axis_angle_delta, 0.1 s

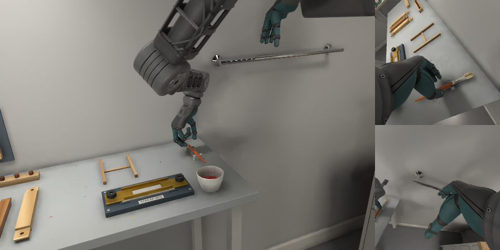R 408 -23 394, 6 12 -99, 97 -24 3, 96, tips 15 -12 123, 21 106 124, 4 106 125, -13 107 122. L 494 248 59, 4 -33 -94, 11 -94 33, 29, tips 15 -25 124, 24 -69 126, 7 -68 126, -10 -40 66. Camera -428 551 477, 89 -29 -35, -33 -94 -5

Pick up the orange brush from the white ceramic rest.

left position: 0.1 0.0 -1.5; rotation: -0.95 0.29 -0.06 0.5; gripper: 2.2; thumb: 0.0 -0.4 0.0; index: 0.0 0.4 0.0; middle: 0.0 0.4 0.0; ring: 0.0 0.0 0.0
